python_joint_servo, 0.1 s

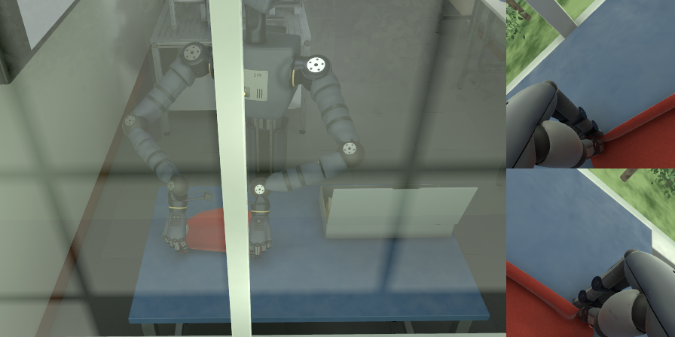R joints 54 31 -81 85 30 -54 57, 589 -111 16, -3 0 -100, 98 19 -3, 0, tips 15 42 124, 26 47 125, 5 42 123, -10 42 56, -22 42 51. L joints 60 33 -95 96 25 -71 93, 541 132 16, -3 0 -100, -98 -22 3, 0, tips 14 -40 125, 20 -52 126, 5 -48 125, -10 -42 57, -22 -42 51. Torso joints 761. Base. Camera 1681 477 1272, -76 -23 -60, -28 96 -2
right.servo_j([0.943, 0.548, -1.421, 1.489, 0.529, -0.946, 0.997])
right.gripper.move(0.000)
right.move_thumb(0.015, 0.042, 0.124)
right.move_index(0.026, 0.047, 0.125)
right.move_middle(0.005, 0.042, 0.123)
right.move_ring(-0.010, 0.042, 0.056)
right.move_little(-0.022, 0.042, 0.051)
left.servo_j([1.054, 0.582, -1.664, 1.679, 0.429, -1.234, 1.628])
left.gripper.move(0.000)
left.move_thumb(0.014, -0.040, 0.125)
left.move_index(0.020, -0.052, 0.126)
left.move_middle(0.005, -0.048, 0.125)
left.move_ring(-0.010, -0.042, 0.057)
left.move_little(-0.022, -0.042, 0.051)
torso.move(0.761)
base.move(0.000, 0.000, 0.000)

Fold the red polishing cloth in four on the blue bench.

right.servo_j([0.957, 0.560, -1.417, 1.510, 0.549, -0.957, 0.982])
right.move_thumb(0.018, 0.069, 0.110)
right.move_index(0.018, 0.034, 0.118)
right.move_middle(0.004, 0.034, 0.117)
right.move_ring(-0.011, 0.043, 0.056)
right.move_little(-0.021, 0.041, 0.051)
left.servo_j([1.065, 0.595, -1.657, 1.702, 0.440, -1.242, 1.614])
left.move_thumb(0.018, -0.072, 0.110)
left.move_index(0.020, -0.035, 0.120)
left.move_middle(0.005, -0.035, 0.117)
left.move_ring(-0.010, -0.043, 0.056)
left.move_little(-0.021, -0.041, 0.052)
